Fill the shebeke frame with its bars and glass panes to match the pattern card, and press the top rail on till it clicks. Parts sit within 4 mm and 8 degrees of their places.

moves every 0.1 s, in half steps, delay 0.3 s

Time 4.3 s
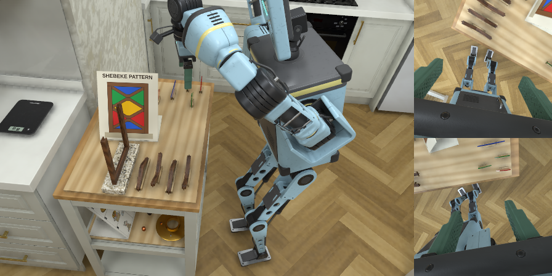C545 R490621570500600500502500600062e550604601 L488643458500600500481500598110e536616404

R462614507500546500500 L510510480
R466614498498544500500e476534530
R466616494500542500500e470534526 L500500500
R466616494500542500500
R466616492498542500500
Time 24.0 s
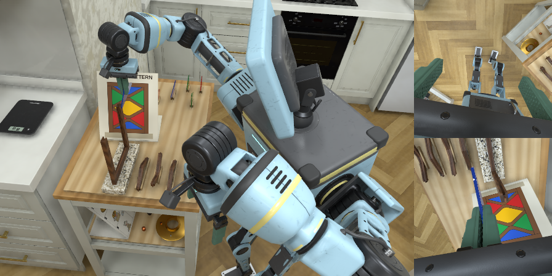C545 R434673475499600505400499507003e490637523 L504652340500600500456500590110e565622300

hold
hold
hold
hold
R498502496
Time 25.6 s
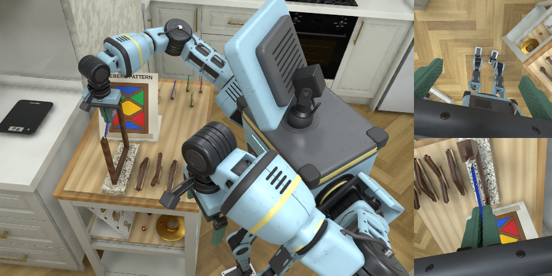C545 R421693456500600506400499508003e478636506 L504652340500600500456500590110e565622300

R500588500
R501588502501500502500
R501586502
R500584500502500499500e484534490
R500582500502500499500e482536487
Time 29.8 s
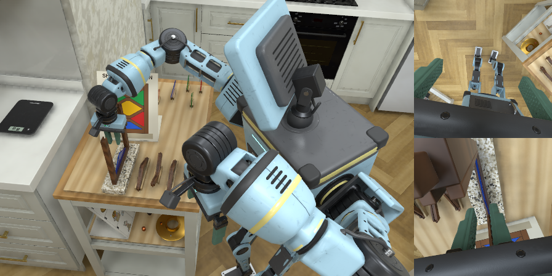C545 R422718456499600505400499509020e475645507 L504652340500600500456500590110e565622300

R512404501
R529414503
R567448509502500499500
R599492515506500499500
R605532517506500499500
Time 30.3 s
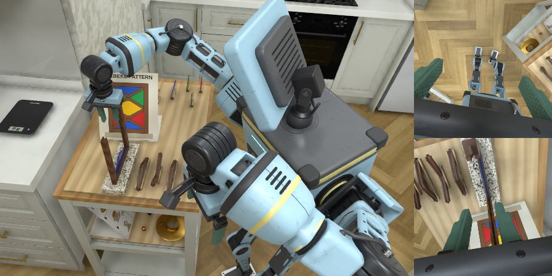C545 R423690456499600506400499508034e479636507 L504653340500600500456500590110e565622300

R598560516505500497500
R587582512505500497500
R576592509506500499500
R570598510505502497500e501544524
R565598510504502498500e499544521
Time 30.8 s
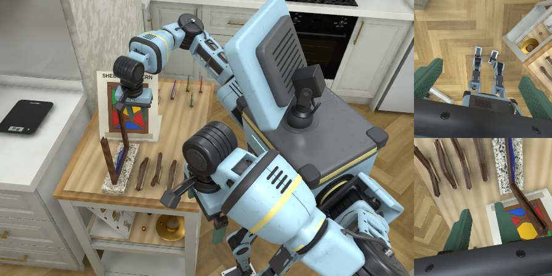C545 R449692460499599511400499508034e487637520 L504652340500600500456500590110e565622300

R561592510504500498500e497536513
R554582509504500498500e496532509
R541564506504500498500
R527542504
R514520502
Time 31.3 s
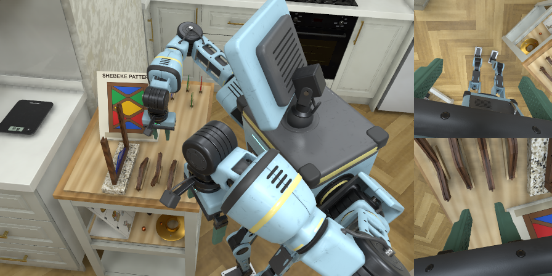C545 R465716463500599515400499509034e488648527 L504652340500600500456500590110e565621300

R504506500
hold
hold
R484510495
R465522489
R445534481
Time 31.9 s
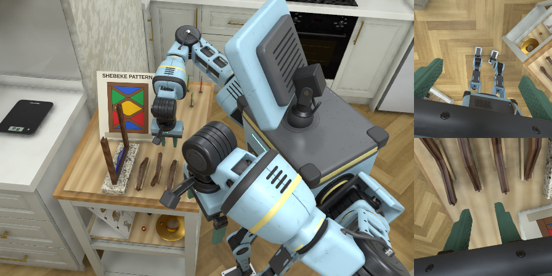C545 R472726464501599517400499509034e487651527 L504652340500600500456500590110e565621300

R431544474
R424548473500498500500
R424548473
R429548475
R441546481
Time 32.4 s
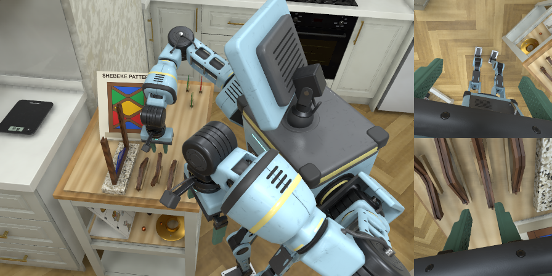C545 R461734460501599517400500509034e480649518 L504652340500600500456500590110e565621300

R465544489
R487540496
R496532500
R498524501e495516498
R500514500
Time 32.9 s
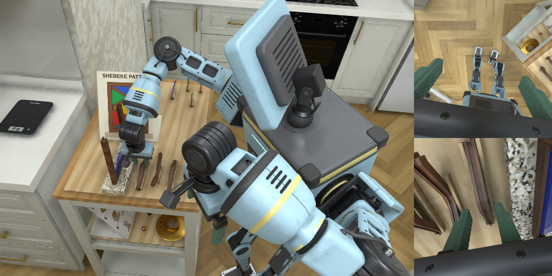C545 R444747453502599517400500508034e471651504 L504652340500600500456500590110e565621300

hold
hold
R502500499500500500466
hold
R500500500
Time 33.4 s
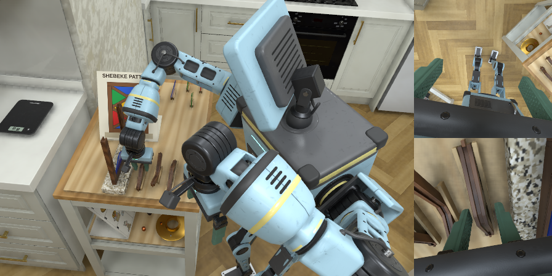C545 R444752453501599517400500508034e469655503 L504652340500600500456500590110e565622300

hold
hold
hold
R498482501
R498462501
R499442498
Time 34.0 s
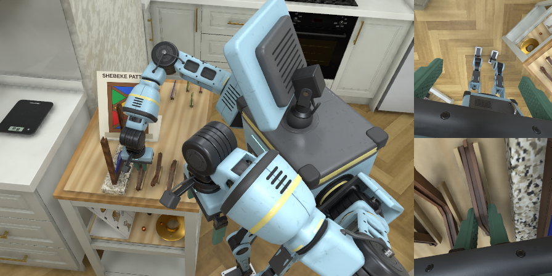C545 R444752453502599517400500508016e469655503 L504652340500600500456500590110e565622300

R499428498501502502500
R504416494501518502500
R506410490500538500500
R507420487501552497500
R506436486502558499500
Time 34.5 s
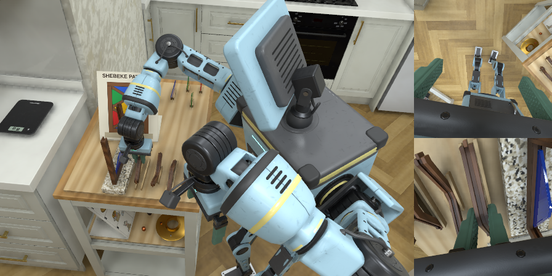C545 R444740453501599517400499509015e472649506 L504652340500600500456500590110e565622300

R507444483500560500500e504484496
R506446481500562500500
R507448483500562500500
R507448483500560500500
R504448482500560500500
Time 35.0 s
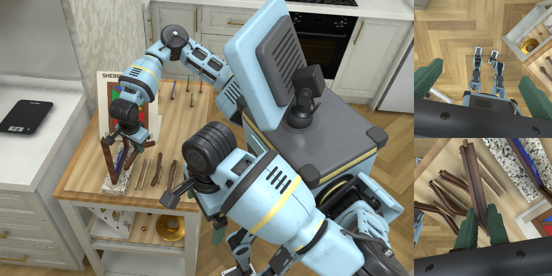C545 R446718449509599514419500559015e476641507 L504652340500600500456500590110e565622300

R504448482500560500500
R506448481500562500500
R504448482500562500500
R505448484500560500500
R504448482500560500500
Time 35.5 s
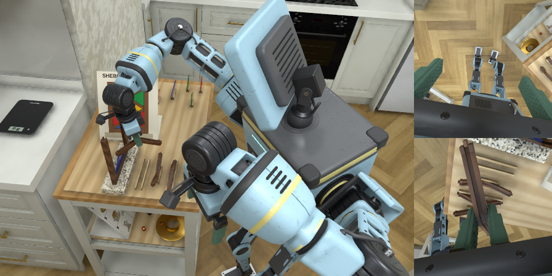C545 R447704444515599506466500594015e479635506 L504652340500600500456500590110e565622300

R503448483500560500500
R502450486500560500500
R496454488500562500500
R491458491500562500500e516484505
R488462495500560500500
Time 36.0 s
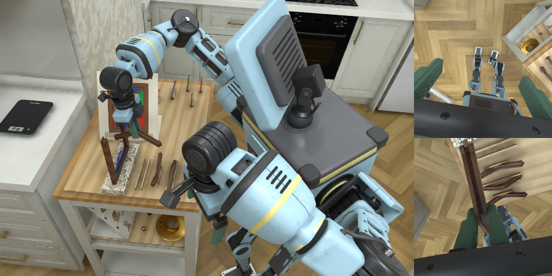C545 R449690440517599497518500598015e483627505 L504652340500600500456500590110e565622300

R486466498500560500500
R481470503501560502500e509496509
R478474509501562502500e506502512
R471480514500562500500
R468484516500560500500
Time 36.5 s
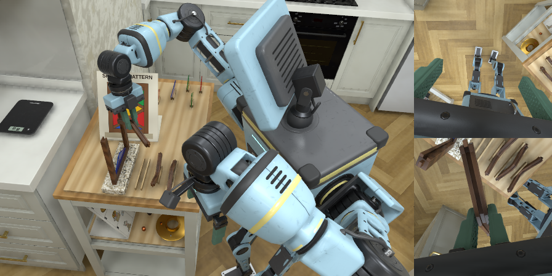C545 R446678438511599487574500567015e488622506 L504652340500600500456500590110e565622300

R463488519501560502500
R460492523501560502500
R464496523500550500500
R471498519500536500500
R485500510501520502500
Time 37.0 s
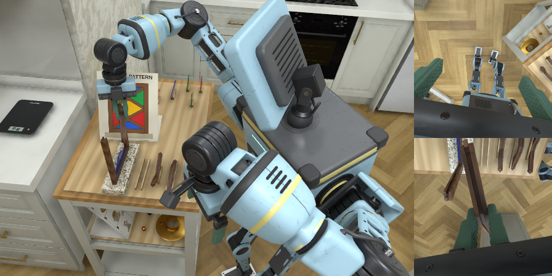C545 R437673442502599483599501515015e490620507 L504652340500600500456500590110e565622300

hold
R500500500
hold
R497500504497500499500
R487504518496500500500
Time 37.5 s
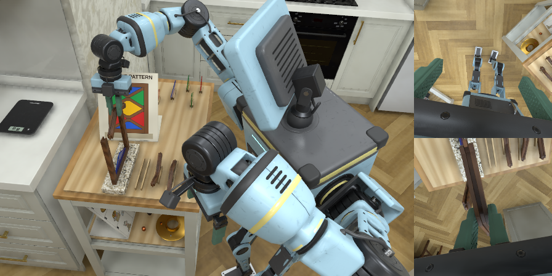C545 R432673446498598483600501492015e491619507 L504652340500600500456500590110e565622300

R475510535494500501500
R462516553491500500500
R456520560489500501500
R469532545
R485540523496500502500
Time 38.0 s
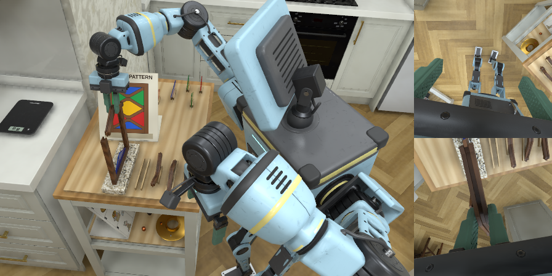C545 R428674451497598479600501492015e491621509 L504652340500600500456500590110e565622300

R495536507
R498526501
R500518500
R499512503
R500508504
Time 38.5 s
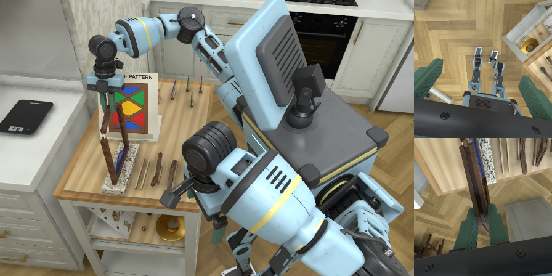C545 R422683459497597474600501492015e489629515 L504652340500600500456500590110e565622300

R500506504502500499500
R501506502506500499500
R500508500513500498500
R500510500511500499500
R500510500509500500500
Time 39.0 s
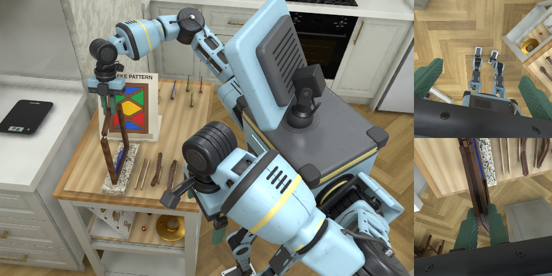C545 R422686460497597475600501491015e489630516 L504652340500600500456500590110e565622300

R500508500504500500500
hold
hold
hold
R500512500
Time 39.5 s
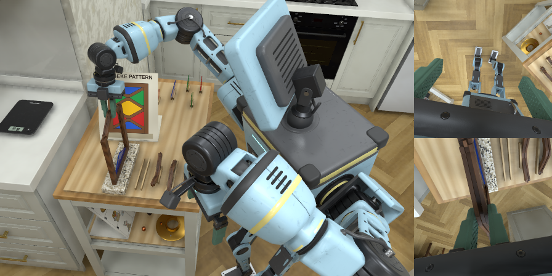C545 R422688459497598482600501492015e487628513 L504652340500600500456500590110e565622300

R500526500
R500544500
R500558500
R500566500
R500568500
R500568500
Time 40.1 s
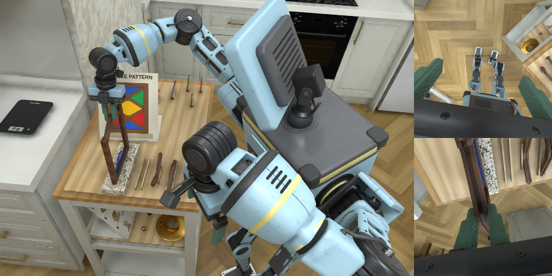C545 R422692459497598482600501492015e486630513 L504652340500600500456500590110e565622300

R500570500
R500570500
R500570500
R500568500
R500568500
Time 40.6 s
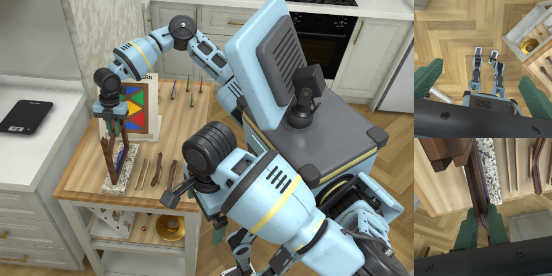C545 R422710459498598482600501492015e483636513 L504652340500600500456500590110e565622300

R500566500
R500560500
R500544500
R500526500
R500516500
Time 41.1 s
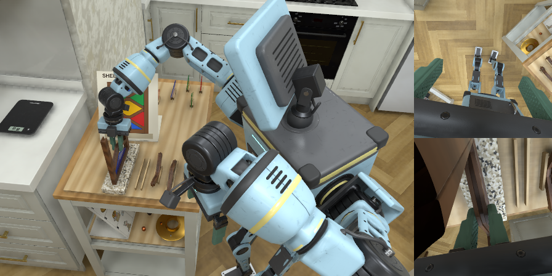C545 R422732459498598482600501492015e478643511 L504652340500600500456500590110e565622300

R500512500
R500508500
hold
hold
R500502500500500500517
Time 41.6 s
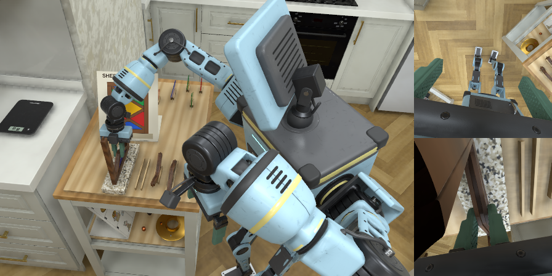C545 R422740459498598482600501492015e476646510 L504652340500600500456500590110e565622300

hold
hold
hold
R502488499
R500466500
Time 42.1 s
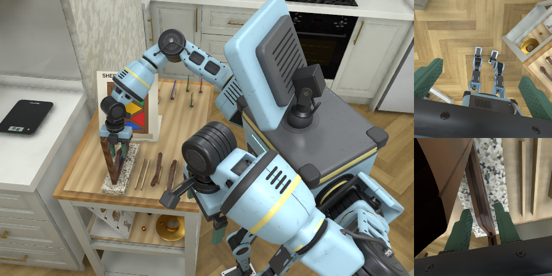C545 R422740459497598482600501492033e476646510 L504653340500600500456500590110e565622300

R500440500
R500416500
R500404500
R500398500
R500398500
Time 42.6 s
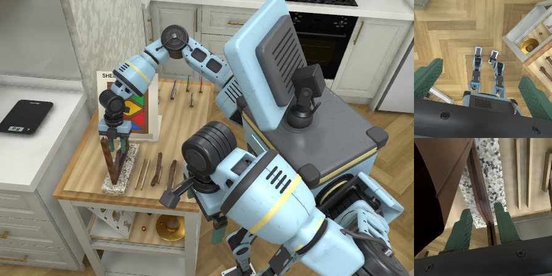C545 R422730459497598482600501492032e478643511 L504652340500600500456500590110e565622300

R500398500
R500398500
R500398500
R505408515502500499503
R518426545
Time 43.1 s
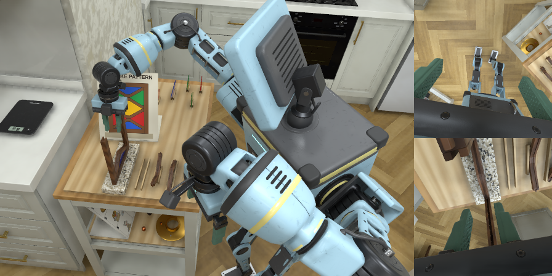C545 R422702459497598482600501492032e485634514 L504652340500600500456500590110e565622300

R530450577502500499495
R540474601504500498500
R547488611
R545490612504500498500
R542492602506500499500
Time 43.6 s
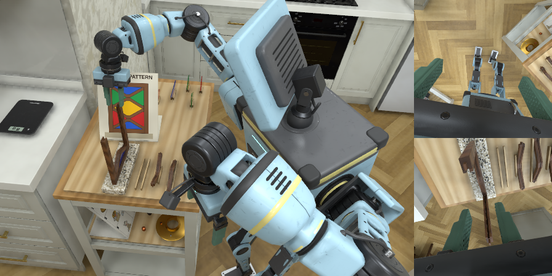C545 R426682469497598483600502491035e493629520 L504653340500600500456500590110e565622300

R537494587e530568550
R533494578504498498500e521574541
R528496573504498498500e522550529
R528496569505500497500e535508520
R530496568e552472514
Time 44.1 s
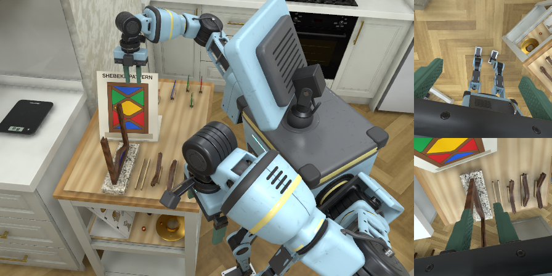C545 R438678500497599486600502491030e506644539 L504653340500600500456500590110e565622300

R532494576504500500500e564448508
R538492593504500500500e572446506
R545494607504500500500e569466508
R545504612504500500500
R542524606504500498500
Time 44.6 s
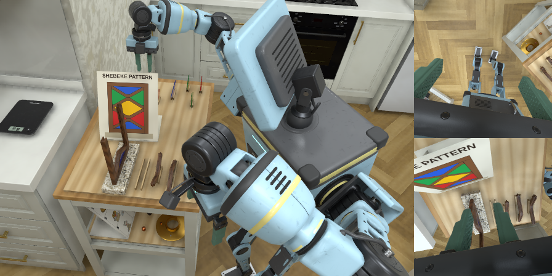C545 R446677520498599489600501492030e517645544 L504653340500600500456500590110e565622300

R538548597504500498500
R535570588506500499500
R533582579506500499500
R533586578506500499500
R530588577
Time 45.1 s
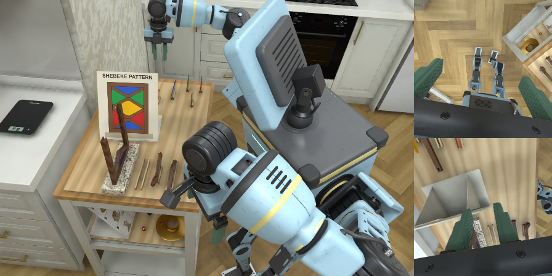C545 R458684549498600492600501491030e534642547 L504652340500600500456500590110e565622300

R532588576504500500500
R532588576504500500500
R531586574504500500500
R528582569504500500500
R524570562504500500500
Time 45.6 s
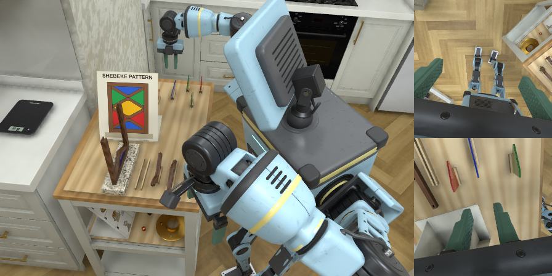C545 R467708571499600496600501491030e541647549 L504652340500600500456500590110e565622300

R518552545504500500500
R512532528
R506514512
hold
hold
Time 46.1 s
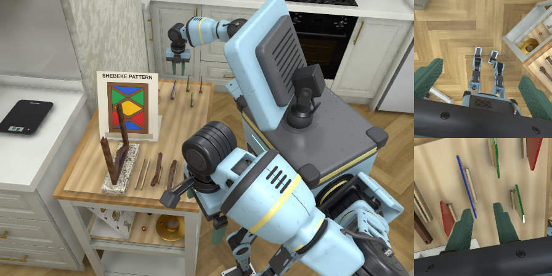C545 R474727587499600499600501491030e540654551 L504652340500600500456500590110e565622300

hold
R518508504
R543518510
R567526513
R582532517
R588536518e562504498
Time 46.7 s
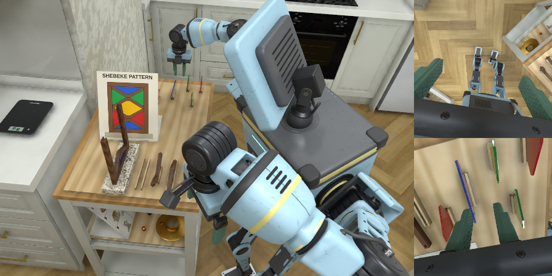C545 R475729588499600500600501491030e540654551 L504652340500600500456500590110e565622300

R581538518502500499500e556510496
R558544513
R532550506500500500500
R514550502
R504548500
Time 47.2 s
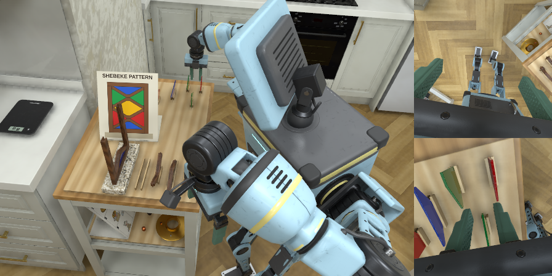C545 R497738593499600501600501491030e555655551 L504652340500600500456500590110e565621300

R500538500
R498526501
R500512500
R500504500
hold
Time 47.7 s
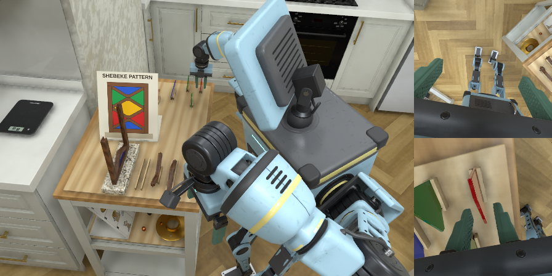C545 R501751594499600501600501491030e556660552 L504652340500600500456500590110e565622300

R500500500500500500470
hold
hold
hold
hold
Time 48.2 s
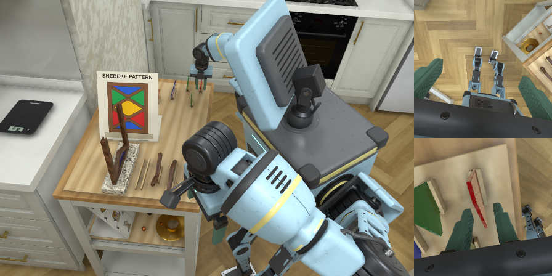C545 R501753594499600501600501491022e555661552 L504652340500600500456500590110e565622300

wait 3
R500482500
R500464500
R500446500
R498432496
R491420482
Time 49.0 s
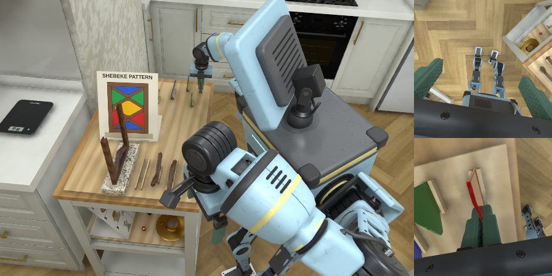C545 R501751594499600501600501491003e555660552 L504652340500600500456500590110e565622300

R482414464
R472418440
R462428421
R458434409
R458436407
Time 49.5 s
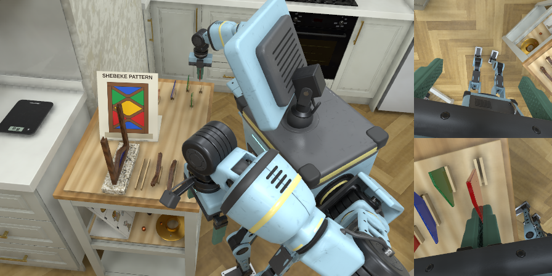C545 R499731590499600501600501491003e560650549 L504652340500600500456500590110e565622300

R458434409
R457434410e490474489
R456436408
R456436408
R458434407
